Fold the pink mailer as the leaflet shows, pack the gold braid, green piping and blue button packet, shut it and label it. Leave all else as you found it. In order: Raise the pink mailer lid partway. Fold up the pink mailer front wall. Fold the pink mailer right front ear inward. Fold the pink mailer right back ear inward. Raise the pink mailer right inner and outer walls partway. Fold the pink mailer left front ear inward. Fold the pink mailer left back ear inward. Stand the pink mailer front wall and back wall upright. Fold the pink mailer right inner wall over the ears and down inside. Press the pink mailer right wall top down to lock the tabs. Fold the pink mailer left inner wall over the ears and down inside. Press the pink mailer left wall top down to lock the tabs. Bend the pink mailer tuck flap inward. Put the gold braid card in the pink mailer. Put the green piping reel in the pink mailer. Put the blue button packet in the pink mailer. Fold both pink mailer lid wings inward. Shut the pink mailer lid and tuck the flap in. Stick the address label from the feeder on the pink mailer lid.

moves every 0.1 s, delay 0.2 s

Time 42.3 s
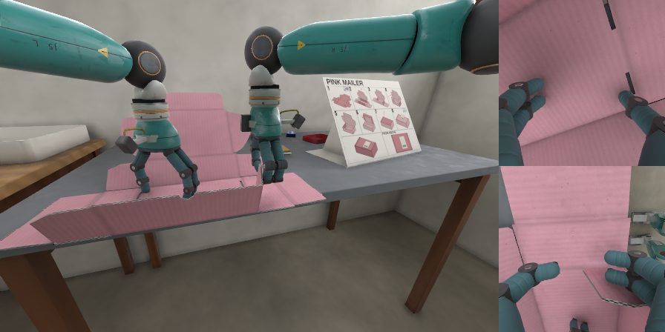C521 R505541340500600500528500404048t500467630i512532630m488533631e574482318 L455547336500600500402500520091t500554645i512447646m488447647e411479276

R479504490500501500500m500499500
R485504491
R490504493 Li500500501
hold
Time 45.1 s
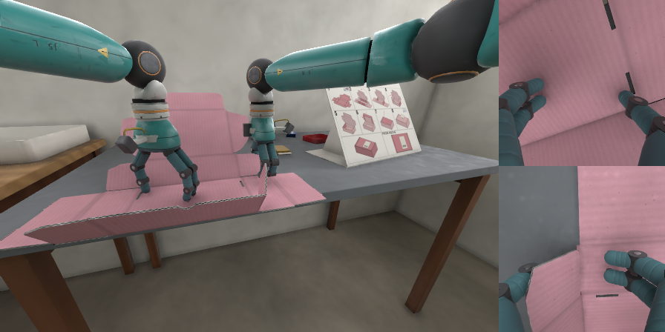C521 R507547362501600498527498404048t500467630i512532630m488532631e567483319 L455547336500600500402500520090t500554646i512447647m488447647e411479276

R492484479493500498500 Li500500501
R487486481495500499500
R482489483497500500500t500501499
R479493486
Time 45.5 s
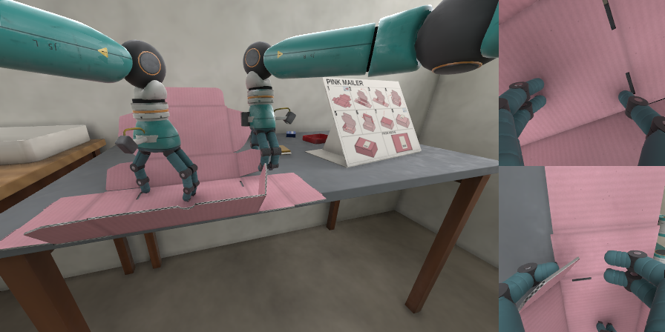C521 R506540354503599489527489404048t500466630i512532630m488532631e566481319 L455547336500600500402500520090t500554646i512447647m488448647e411479276

R478497490
R478499493 Lm500500501
R477501496 Lm500500501
R477503499 Lt500495500m500499500
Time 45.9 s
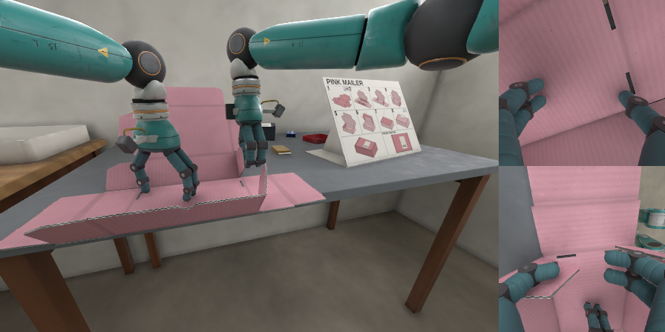C521 R497537346504599487527486405048t500467629i512532630m488532631e560481319 L455547336500600500402500520090t500554646i512447647m488448647e411479276

R480505501
R484506503t500499500
R489505504
hold
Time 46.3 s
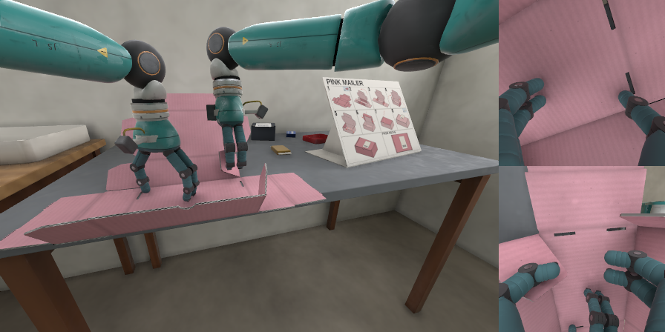C521 R488537345504599487527486405047t500467629i512532630m488532631e551481319 L455547336500600500402500520090t500554645i512446647m488447647e411479276

R505499500
R515497499
R523497501 Li500501500
R529493505t500500501
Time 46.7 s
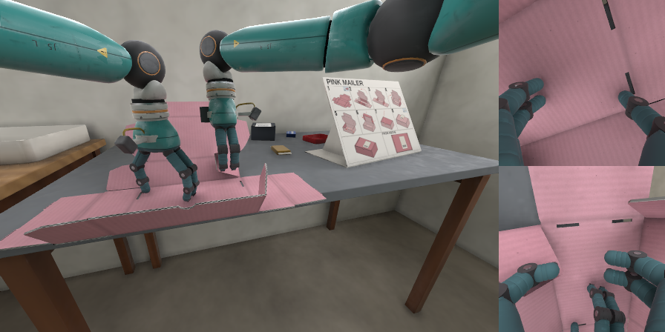C521 R488537346504599487527486405048t500467629i512532630m488532631e553481319 L455547336500600500402500520090t500554645i512446647m488447647e411479276

R534483511 L501513498
R537475514501500500500 Lt500495501i500502501
R539476507504501500500
R538484495509503501500
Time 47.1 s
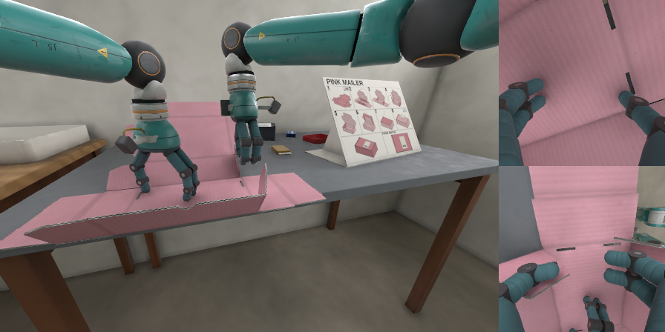C521 R501532348503599487527487405048t500467630i512532630m488532631e566477320 L455547336500600500402500520090t500554645i512447646m488447646e411479276

R532499483515506501500
R525509474519507502500
R522514470521506503500 Lt500495501
R522514470521506503500
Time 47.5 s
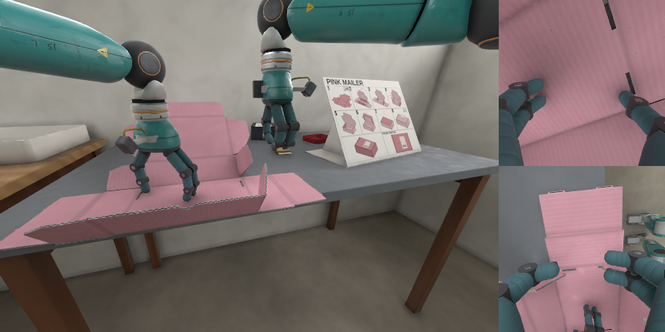C521 R515527346502600501523501403048t500467630i512532630m488532631e582475317 L455547336500600500402500520090t500554645i512447646m488447646e411479276

R523516472520507502500 Lt500495502
R526519479520507503500 Lm500499501
R532526491520506503500
R534533501518506502500 Lt500495501
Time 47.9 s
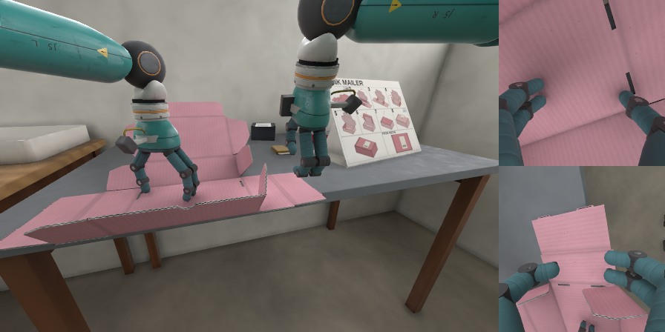C521 R525532335499595532512532406048t500467630i512532630m488532631e600476310 L455547336500600500402500520090t500554645i512447646m488448646e411479276

R527540504513504501500e519516482 Li500501501
R518539504509502501500e511517487 Lm500498500
R509524503 Lt500495500
R502509501 Li500501501
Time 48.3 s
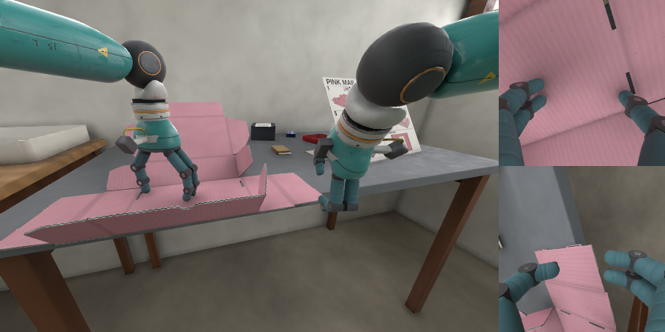C521 R538546333499583555503555417048t500467630i512532630m488532631e612482301 L455547336500600500402500520090t500554646i512447647m488448647e411479276

Lm500498500
hold
R499500504 Lm500498500
R497500513 Lt500496500
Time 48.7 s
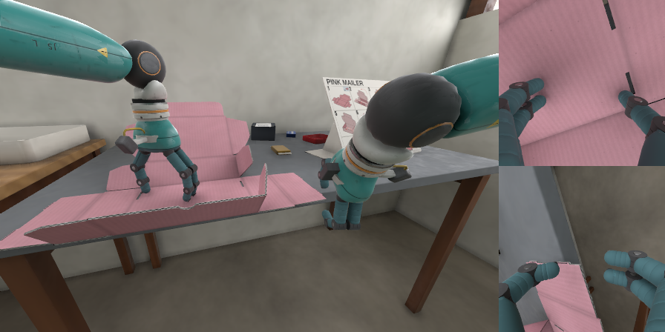C521 R541552334499581559502559419048t500467630i512532630m488532631e613485299 L455547336500600500402500520090t500554646i512447647m488447647e411479276

R495501520
R494501521
R495498518
R497491512 Lm500497500
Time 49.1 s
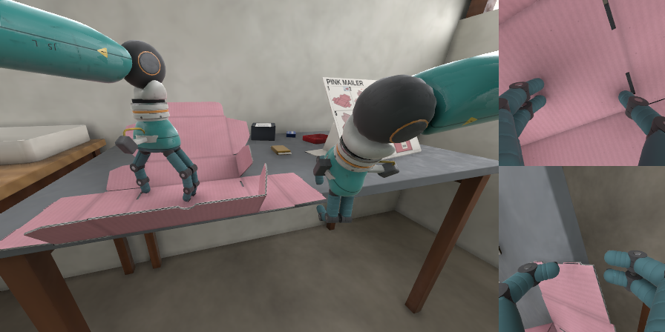C521 R539552339499581559502559419048t500467630i512532630m488532631e612485300 L455547336500600500402500520090t500554645i512447647m488447647e411479276

R498482507
R497475503e500484503 Lt500496501
R495470502e497482505
R490466500
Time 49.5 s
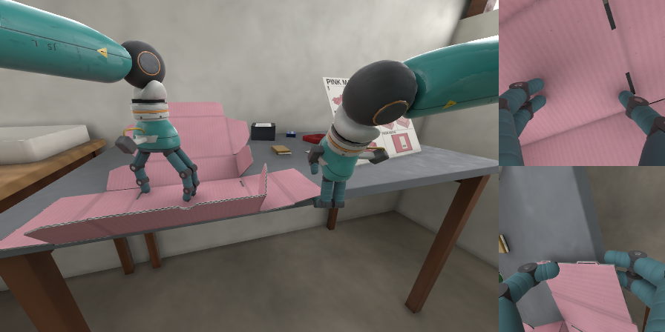C521 R537544343499581559502559419048t500467630i512532630m488533631e610481302 L455547336501600500402500520090t500554645i512447647m488447647e411479276

R484464498
R477462498
R471465496
R467470495m500498499
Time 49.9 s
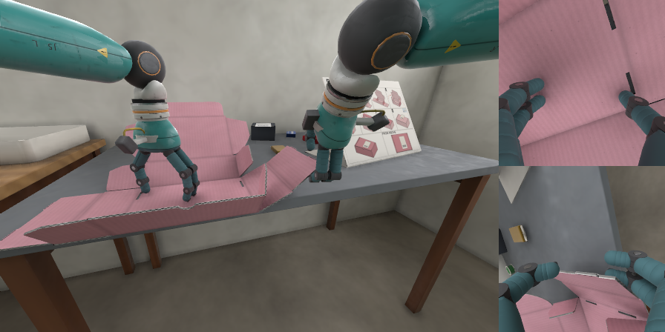C521 R532531343499581559502559419049t500467630i512532630m488533631e608476304 L455547336500600500402500520091t500554645i512447647m488447647e411479276

R464476494e464497521
R461482493e459498520 Lm500499500
R460487493e456498518
R460493492e457491515
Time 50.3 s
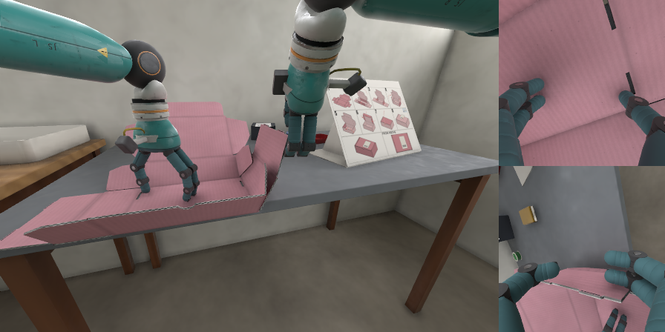C521 R516518339499581559502559419048t500467630i512532630m488532630e590474314 L455547336500600500402500520091t500554645i512447647m488446647e411479276

R462500492e459485513
R466503493m500499500e463487509
R471506494e469498506
R478506495e477501503
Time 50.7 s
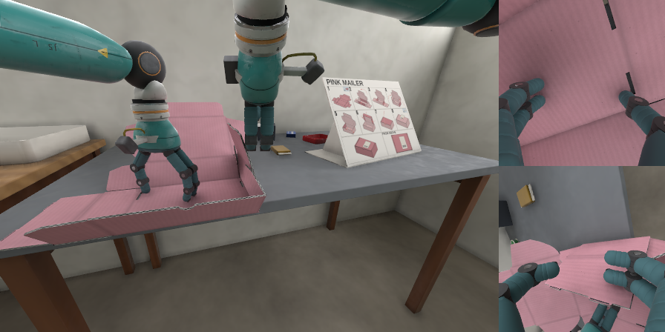C521 R500516335499581559502559419048t500467630i512532630m488531630e573470320 L455547336500600500402500520091t500554645i512447647m488446647e411479276

R489505498e487495501
R505499502m500502501e504486499
R520496507e522487497 Lm500500499
R533496511e537491494
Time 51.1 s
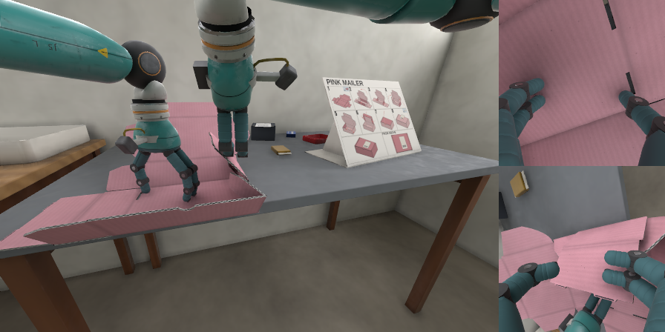C521 R495518333499581559502559419047t500467630i512532630m488530630e566469320 L455547336500600500402500520091t500554646i512447647m488446647e411479276

R541499512m500502500e545494490
R543504511m500502500e547496486 Lm500500501
R541509511e544498484
R537514510e539504483 Lt500495501
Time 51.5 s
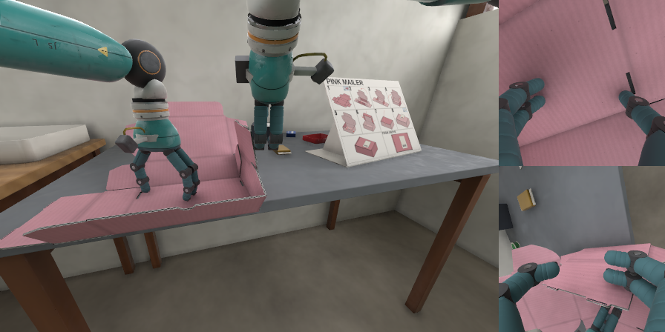C521 R511516338499581558502558419048t500467630i512532630m488532631e585464316 L455547336500600500402500520091t500555646i512447647m488446646e411479276

R534519508e535509483 Lm500501500
R529521508m500499500e528506485
R525522503t500498503i500506508m500505508
R518512491t500493511i500510515m500509515 Lm500501500
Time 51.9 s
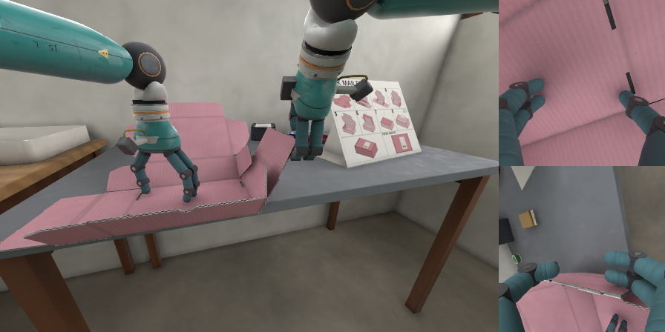C521 R525523341499581558502559419049t500467630i512532630m488533631e598466311 L455547336500600500402500521091t500555646i512447647m488446647e411479276

R511501480t500479515i500517514m500516514 Li500500501m500501500
R505494472498500500500t500476511i500518508m500518508
R498490473495499499500i500516503m500516503
R487491481492497499500t500491501i500511501m500512501 Lm500501500
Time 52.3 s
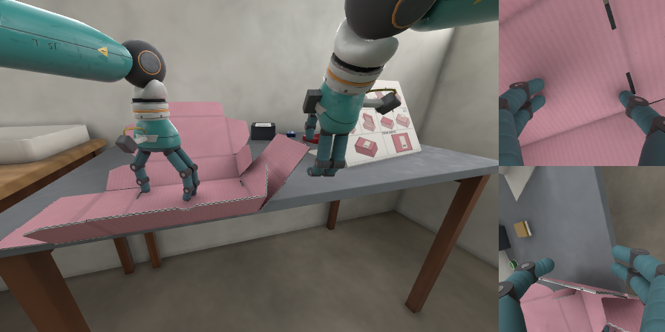C521 R532526335499581558502558419075t500454643i512546645m488546645e606466307 L455547336500600500402500521091t500555646i512447647m488447647e411479276

R479494488489496498500t500496500
R475495492488495498500i500503500e479495513
R475496493488495498500m500501500e478495513
R475497494487495499500e478497511
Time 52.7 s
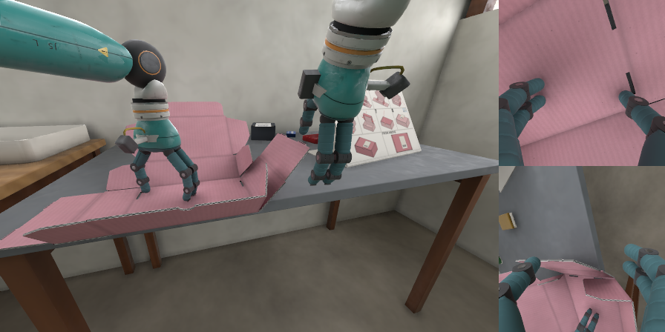C521 R525522326498589546508546412103t500439646i512559647m488560647e600464310 L455547336500600500402500521091t500555646i512447647m488447647e411479276

R475498493487495499500 Li500500501
R473497494488495499500
R472501492488495498500 Lt500495500
R470503493488495498500
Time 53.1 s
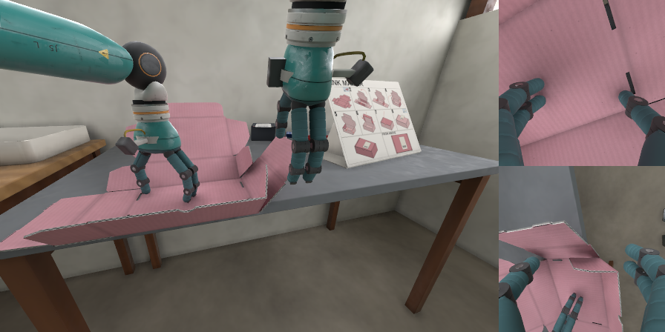C521 R514521322497596528516529406104t500439646i512560646m488560647e589464315 L455547336500600500402500521090t500554646i512447647m488447646e412479276

R468506492488495499500
R467508492488496499500
R468511493489496499500 Li500500501
R472519494490496499500
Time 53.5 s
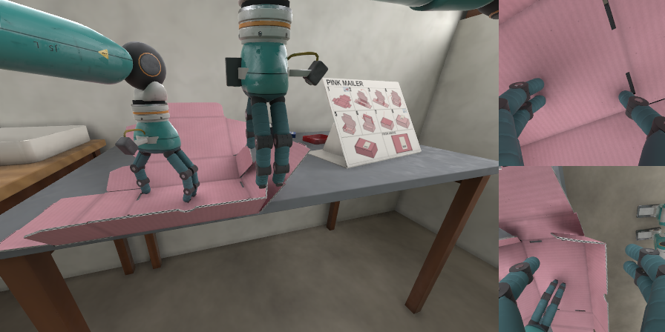C521 R501523317499599511523511403104t500439646i512560646m488560647e575468319 L455547336500600500402500521090t500554645i512447647m488447646e411479276

R480526496493497499500
R490533499 Lm500500501
R496533505499499500500
R496522516 Lt500495501
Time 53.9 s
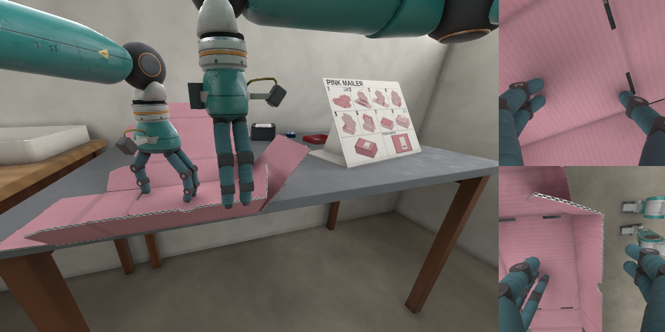C521 R492533315500600500527500404104t500439646i512560646m488560647e566475320 L455547336500600500402500521090t500554645i512447647m488447647e412479276

R495510522
R495506519 Lm500500499
R497506514 Lm500500499
R497507512
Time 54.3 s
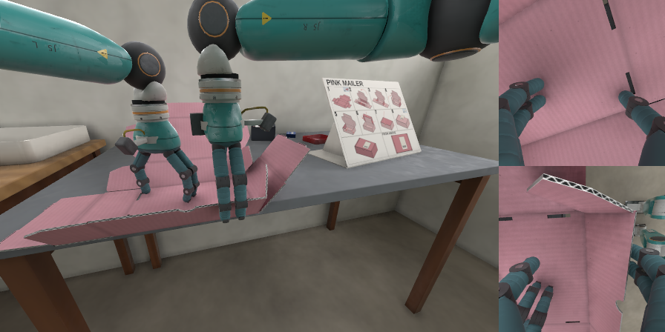C521 R490539321500600500528500404104t500439646i512560646m488560647e564478319 L455547336501600500402501521090t500554645i512447647m488447647e411479276

R497509512
R497510512m500499500 Lm500500501
R498510512
R498510512
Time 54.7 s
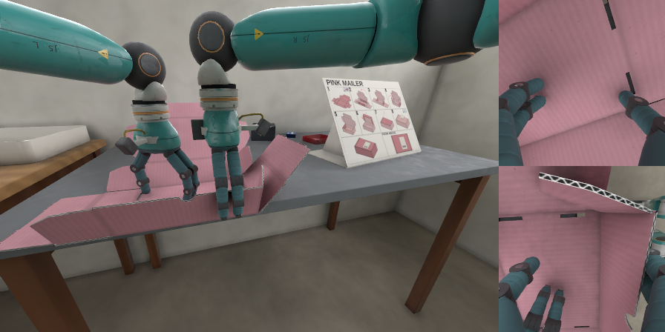C521 R488543326500600500528500404105t500439646i512561646m488561647e562479319 L455547336500600500402500521090t500554645i512447647m488447646e411479276

R497510509i500499501
R498510503m500498500
R501512498e501502501 Lt500495501
R502512496i500498501
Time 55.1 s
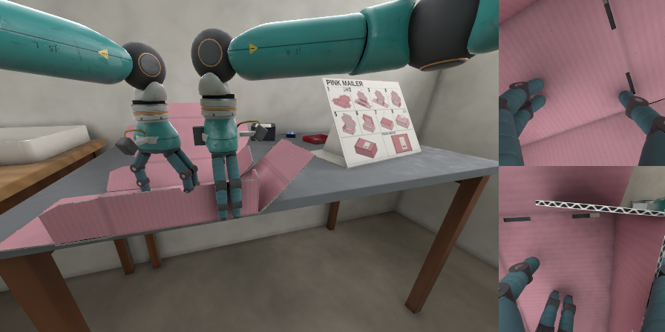C521 R487546329500600500528500404106t500439646i512561646m488561646e561481319 L455547336500600500402500521091t500554645i512447647m488447647e411479276

R502511496
Ri500498500m500499501
R501508498i500498500
R501508499t500504501
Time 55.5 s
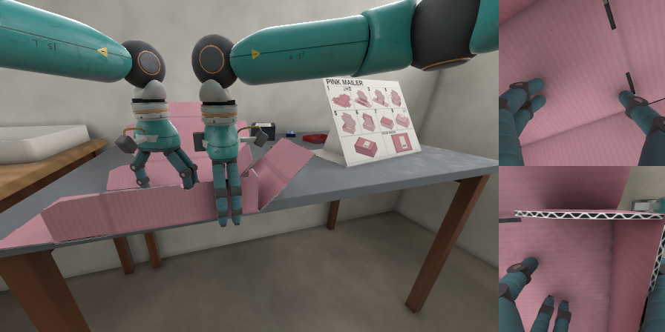C521 R488547328499600502528502404107t500436645i512560647m488559646e562481320 L455547336500600500402500521090t500554646i512447647m488447647e411479276

Lm500500499
Rt500505501 L500512498t500498501i500497501m500497500
Rt500506501 L500507498t500499501i500496501m500496500
L500499498t500500501i500495500m500497500
Rt500507502i500500499 L500488499t500501501
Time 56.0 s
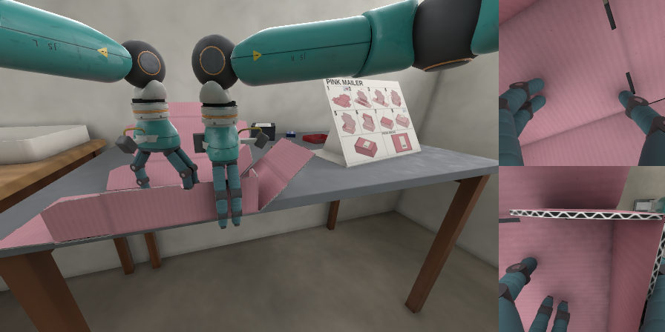C521 R488548328499600503528503404106t500436645i512559647m488559647e562481320 L455547336500600500402500521091t500554646i512447647m488446647e411479276

L499477500501502500500t500494500i500505500m500506500
Rt500507502i500501500m500500499 L496472498502509501500t500488497i500510500m500512500
Ri500501500 L493473495502516502500t500490497i500511500m500512499
Rt500507502 L492474495502519502500t500494497i500511497m500512494
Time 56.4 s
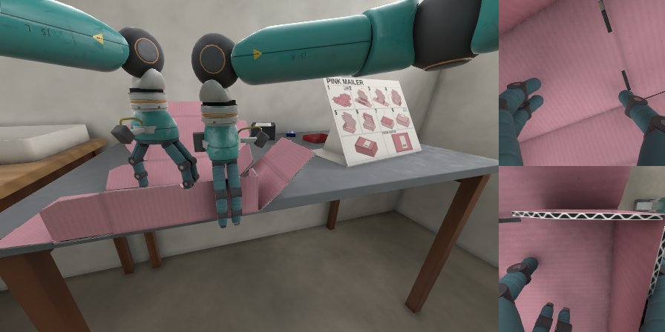C521 R488547328499600503528503404105t500437645i512559646m488559647e562481319 L455541335500600500402500522093t500554647i512444647m488445647e410476276

Rt500507502m500501500 L491475494502519503500t500497497i500511491m500512487
Rt500508502 L490477492502518503500t500497496i500512486m500511486
L490480490502518502500t500494492i500509486m500504493
Rm500500501 L487487484502518502500t500495493i500503493m500502495
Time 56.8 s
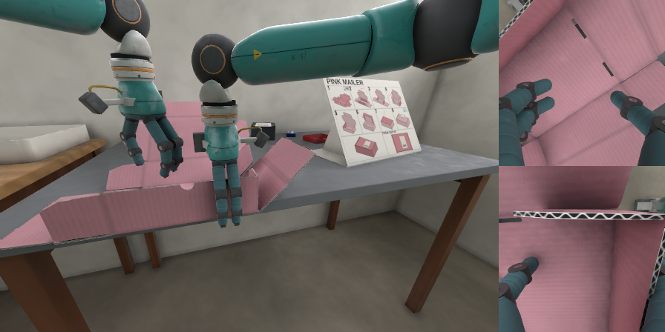C521 R488547328499600503528503404105t500438646i512560646m488560646e562481319 L451528332497600505413495549063t500543643i512461642m488464638e403467272

L485493479502519502500i500502497
Rt500508501m500499501 L483499474502519502500t500498497
L482502472501518503500t500498496i500501499e474493477
L481502471501518503500t500497495
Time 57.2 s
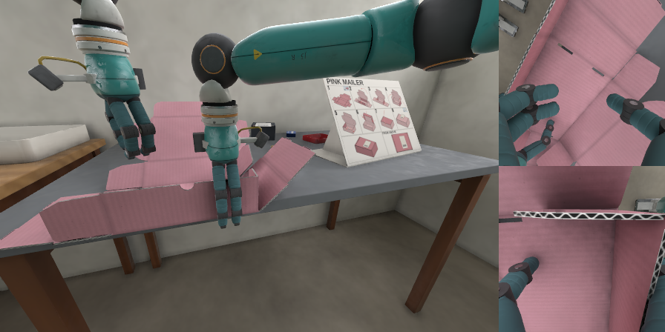C521 R488547328499600503528503404106t500438646i512560646m488561647e562481319 L446523326495600509428491568053t500537635i512467632m488467631e397465267

Rt500509501m500498500 L482501472502518502500t500494499i500504499m500504499
L482502471502518502500t500502503i500500499m500501500
L482506472502518502500t500500499i500499500
Ri500500501 L484518476501516502500m500498500
